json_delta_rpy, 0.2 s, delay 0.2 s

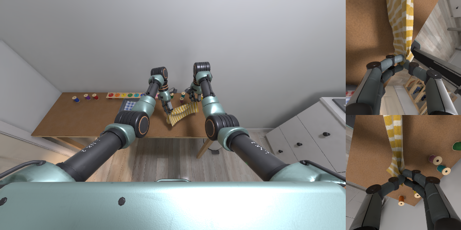R 644 -144 141, 1 0 -100, 85 53 1, 0, tips 0 -5 142, 12 7 145, -12 8 145. L 542 21 141, -42 -20 -88, -75 -46 47, 0, tips 0 6 142, 12 -7 145, -12 -6 144. Base. Head 0 56. Camera 127 -1 732, 56 0 -83, 0 -100 0

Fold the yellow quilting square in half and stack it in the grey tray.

{"right": {"position": {"x": -0.5, "y": -4.9, "z": -2.1}, "rotation": {"roll": 0.0, "pitch": 0.0, "yaw": 2.5}}, "left": {"position": {"x": -8.1, "y": -10.7, "z": -2.0}, "rotation": {"roll": -1.3, "pitch": 2.2, "yaw": 2.5}, "thumb": {"thumb_x": 0.0, "thumb_y": -1.0, "thumb_z": -0.2}}}
